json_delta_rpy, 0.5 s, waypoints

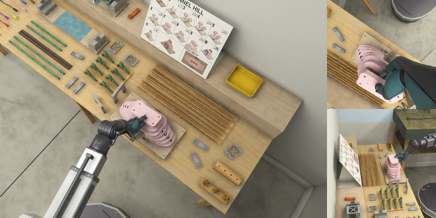R 721 135 151, 95 -7 -30, -30 -1 -95, 10, tips 15 34 122, 21 59 122, 4 60 122, -12 63 118, -27 75 108. Base. Camera 463 -206 1386, 27 23 -93, 66 -75 0

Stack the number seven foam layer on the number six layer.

{"arm": {"position": {"x": -2.0, "y": -0.5, "z": -5.0}, "rotation": {"roll": 0.4, "pitch": -3.0, "yaw": 0.0}, "grip": 0.00, "thumb": {"thumb_x": 1.4, "thumb_y": 13.3, "thumb_z": -4.5}, "index": {"index_x": -0.8, "index_y": -8.1, "index_z": -2.4}, "middle": {"middle_x": 0.3, "middle_y": -2.4, "middle_z": -1.4}, "ring": {"ring_x": 0.0, "ring_y": 0.1, "ring_z": 0.0}, "little": {"little_x": 0.1, "little_y": 0.2, "little_z": 0.4}}, "base": {"forward": -0.1, "left": -0.1, "turn_left": 0.0}}
